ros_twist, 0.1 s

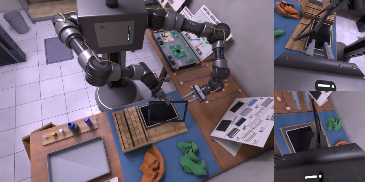R 515 252 186, 58 55 -59, 77 -14 62, 8. L 513 386 147, 12 -84 -53, -99 -14 -1, 28. Base. Camera 798 -79 977, -44 18 -88, 23 97 8

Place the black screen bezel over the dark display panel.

right_twist: {linear: {x: -0.062, y: -0.049, z: -0.107}, angular: {x: -0.14, y: -0.56, z: 0.45}}
right_gripper: {position: 0.000}
left_twist: {linear: {x: 0.000, y: 0.000, z: 0.000}, angular: {x: 0.00, y: 0.00, z: 0.00}}
left_gripper: {position: 0.028}
cmd_vel: {linear: {x: 0.000, y: 0.000}, angular: {z: 0.00}}
